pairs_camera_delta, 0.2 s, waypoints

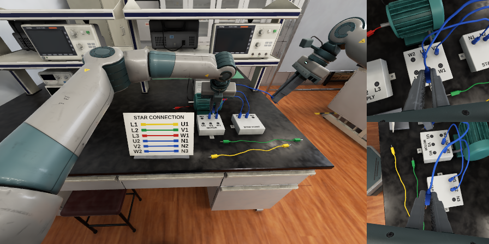R 398 -104 585, -40 64 66, 25 -62 74, 12. L 148 -66 666, 8 42 90, 99 5 -11, 12. Base. Camera 546, 0 -76 -65

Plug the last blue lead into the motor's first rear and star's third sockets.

R: position x=+0 y=-2 z=+5 rotation rx=+1.4 ry=+0.9 rz=+6.7 grip=-12 | L: position x=-3 y=-8 z=+8 rotation rx=+4.4 ry=-2.7 rz=-2.2 grip=-12 | base forward=+0 left=+0 turn_left=-0.1
